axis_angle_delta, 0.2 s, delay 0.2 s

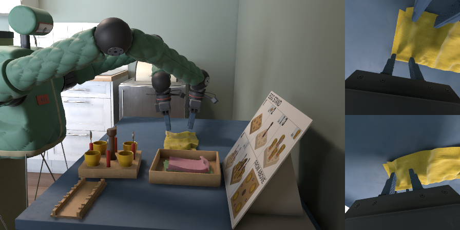R 769 133 56, -16 -3 -99, 22 -98 0, 35. L 668 135 41, 16 4 -99, 23 -97 0, 35. Base. Camera 994 -1276 419, -21 95 -22, 98 22 2

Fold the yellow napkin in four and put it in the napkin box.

right position: -0.9 2.2 -1.3; rotation: 0.23 -0.97 -0.03 1.4
left position: 0.0 0.0 0.0
base: 0.0 0.0 0.0
